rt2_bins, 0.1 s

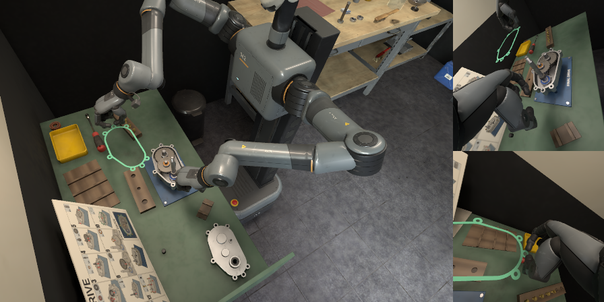R 642 -91 1041, 5 7 -100, 94 -34 3, 0, tips 16 33 107, 25 55 109, 6 44 64, -13 42 57. L 497 220 979, 0 0 -100, -64 77 0, 14, tips 17 -25 107, 26 -68 109, 6 -44 75, -13 -40 67. Base. Camera 689 599 1807, -37 -44 -82, -85 52 10

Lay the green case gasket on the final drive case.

0 111 135 129 130 128 122 255 128 128 128 128 128 128 128 128 128 128 128 128 128 128 128 128 128 128 216 128 128 128 128 128 128 128 128 128 128 128 128 128 128 128
